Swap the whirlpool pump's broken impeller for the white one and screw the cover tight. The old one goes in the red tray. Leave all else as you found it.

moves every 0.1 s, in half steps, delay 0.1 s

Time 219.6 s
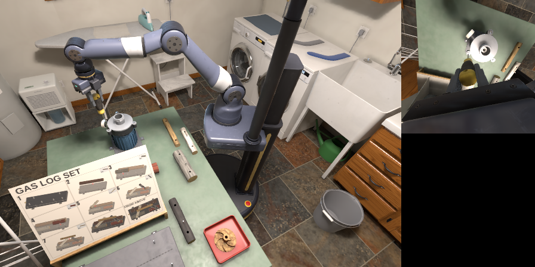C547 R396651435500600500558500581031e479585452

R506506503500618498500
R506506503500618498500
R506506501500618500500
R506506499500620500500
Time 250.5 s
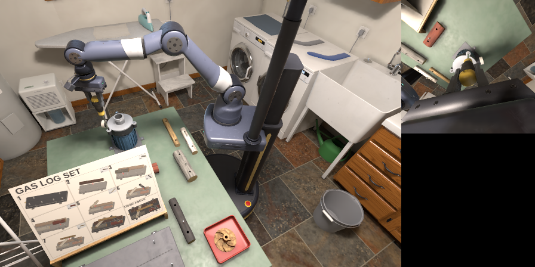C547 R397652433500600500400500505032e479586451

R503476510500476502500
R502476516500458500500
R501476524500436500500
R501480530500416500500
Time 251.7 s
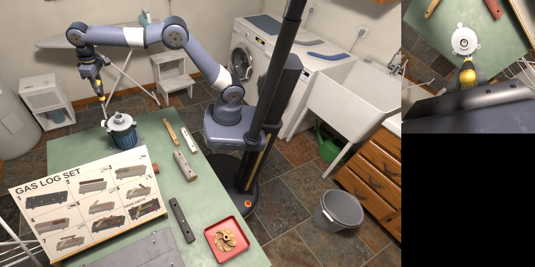C547 R396643449500600500509500400032e480583459

R509500525500390502500
R509502525500388502500
R509502523500388500500
R509504523500388500500
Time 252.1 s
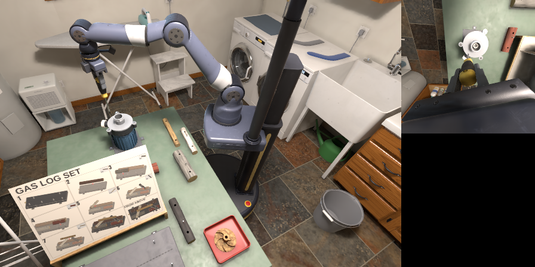C547 R397643455500600500580500440032e481582461

R509504523500388500500
R509502525500390502500
R509502523500396502500
R508500521500400502500
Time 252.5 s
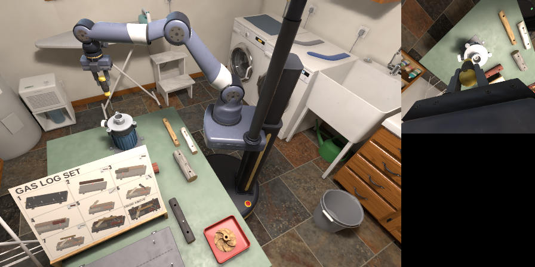C547 R398644459501600500598499519032e482581463

R508500517500414500500
R506500513500434500500
R505500509500462500500
hold
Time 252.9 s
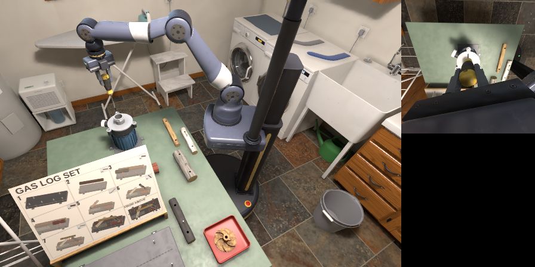C547 R399645463500600500568499574032e483580464

R502498500500498500500
hold
R500500502
R497508510
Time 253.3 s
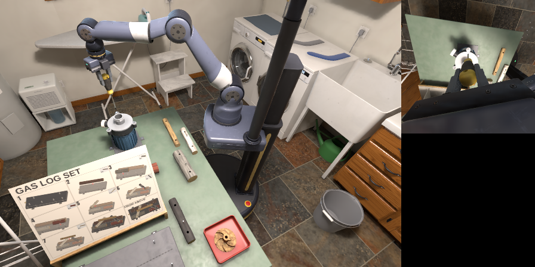C547 R399645463501600501563499577032e483580465

R494516517
R495520513
R501520506
R504518502
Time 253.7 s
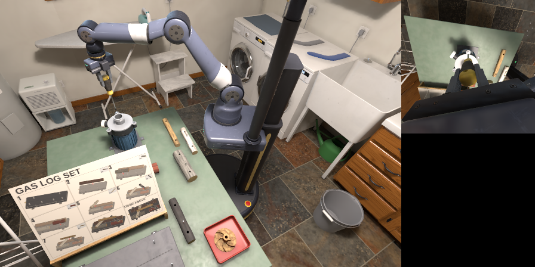C547 R398648466501600500563499577032e482581465

R502514502500508502500
R504508502500548500500
R506506503500594500500
R506506503500614500500
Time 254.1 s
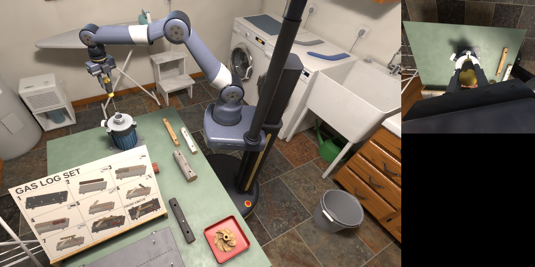C547 R398651466500600500574500567032e482581466

R506504501500618498500
R506506499500620498500
R508506499500620500500
R506506497500620500500
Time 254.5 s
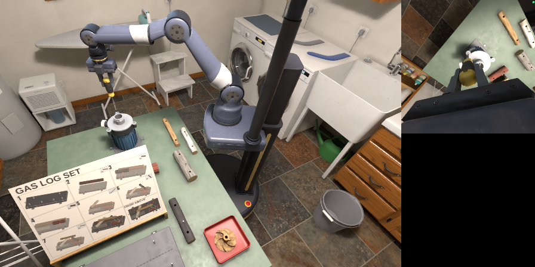C547 R399651466501600500599500487032e482580466

R506504497498620498500
R504504498498620500500
R504504496500618500500
R501504494500622500500
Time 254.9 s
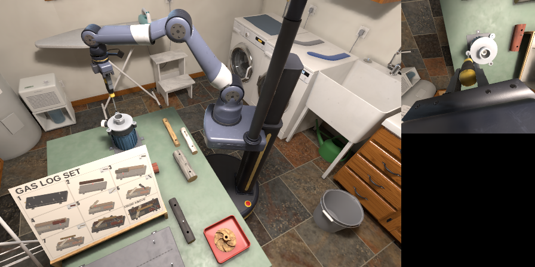C547 R400651465500600500553500415032e483580466

R500504496498618500500
R500504496498618500500
R498504496498620500500
R498504496500620500500
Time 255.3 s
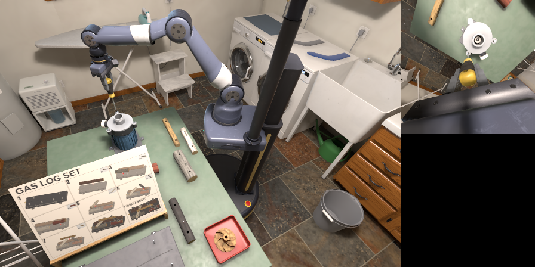C547 R400651464500600500467500406032e483580465

R496504498500620500500
R496504498500620502500
R496504500500622502500
R496504502500620502500
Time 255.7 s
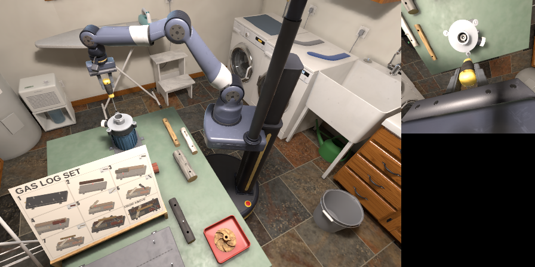C547 R399651464500600500406500466032e482580465

R496504502500620500500
R496504504500620500500
R498504504500610500500
R500504504500572500500
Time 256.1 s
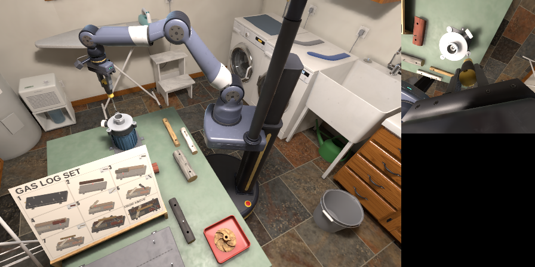C547 R398651464500600500414500551032e482581465

hold
hold
hold
R500492502502504500500
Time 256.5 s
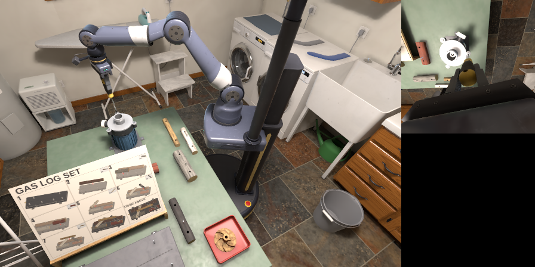C547 R398651464500600500434500575032e482581465

R502484502502500500500
R504484500500456502500
R506492497500408502500
R506496497500384502500
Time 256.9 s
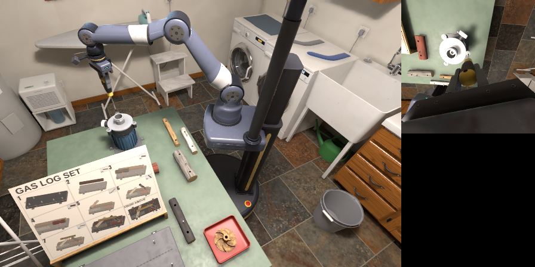C547 R398649464500600500420500559032e482581465

R506498497500382500500
R508498499500380500500
R508498501500382500500
R508496503500380500500
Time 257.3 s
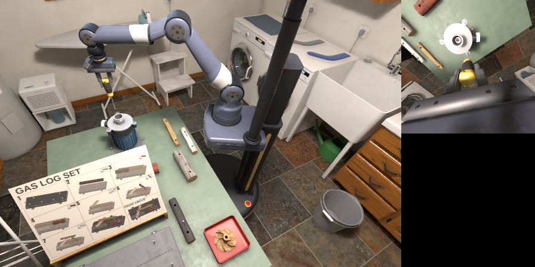C547 R399649464500600500403500476032e483580465

R506498503500380500500
R506498503500380500500
R507498505500382500500
R505498507500382500500
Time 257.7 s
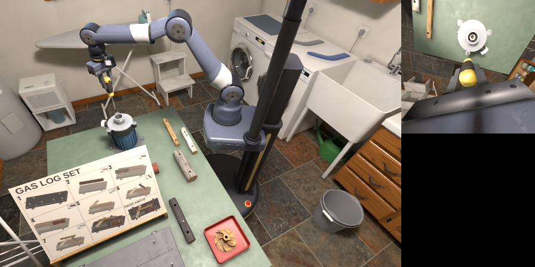C547 R400649464500600500458500409032e484580465

R503498508500380500500
R503498506500380502500
R503498506500380502500
R501498506500380500500
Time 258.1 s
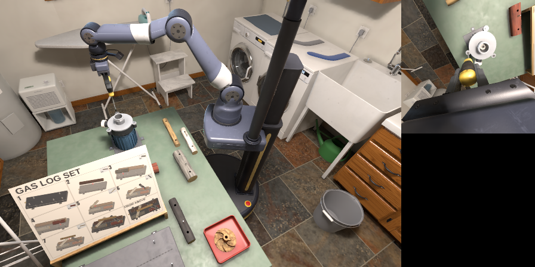C547 R400649465500600500545500411032e484579465

R499498506500380500500
R498498504500382500500
R498498502500380502500
R498498502500380502500
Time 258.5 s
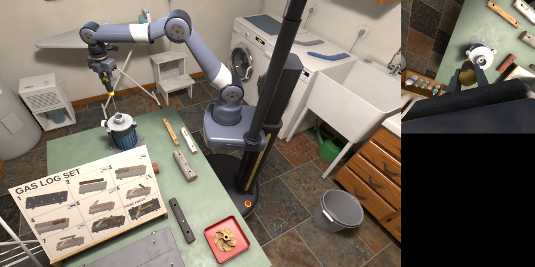C547 R399649466501600500598499479032e483580466

R498498500500380502500
R498498500500382500500
R498500500500390500500
R500508500500432502500
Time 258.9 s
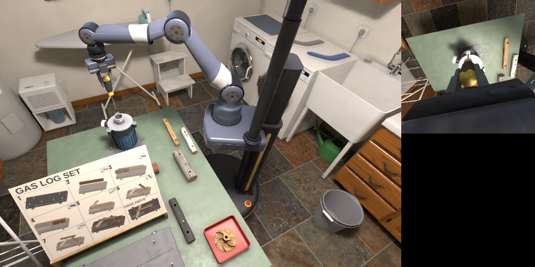C547 R398650466501600501578499562032e482581466

R502514500500482502500
R504510502500544500500
R506504503500594500500
R506502503500616500500
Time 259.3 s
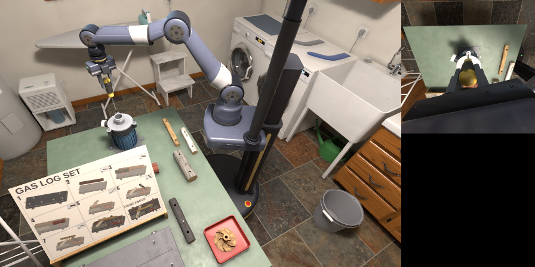C547 R398651466500600500580500560032e482581466

R506502501500620498500
R506502501500620498500
R508502499500620500500
R508502497500620500500
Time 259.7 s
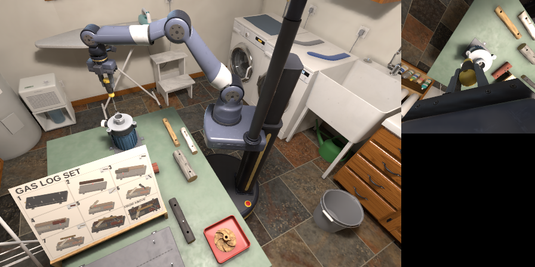C547 R399651466500600500597500476032e482581466

R506502497500622500500
R504502498498620500500
R504502496498620500500
R502502496498620500500
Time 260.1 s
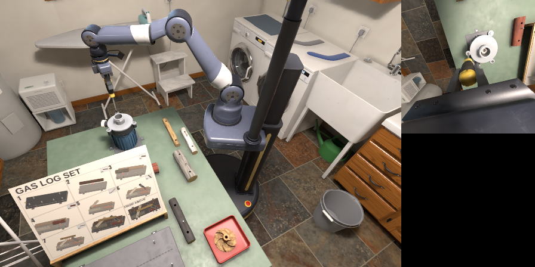C547 R400651465500600500542500409032e483580465

R500502496500620500500
R500502496500620500500
R500502496500620500500
R498502498500618502500
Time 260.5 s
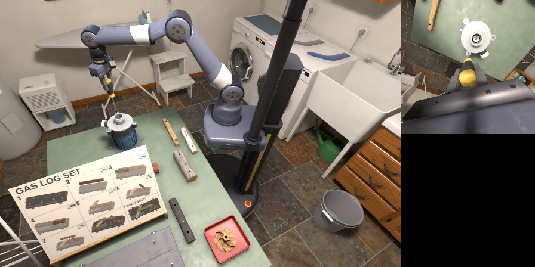C547 R400651464500600500457500410032e483580465

R496502498500620502500
R496502500500620500500
R496502500500620502500
R496502502500620502500
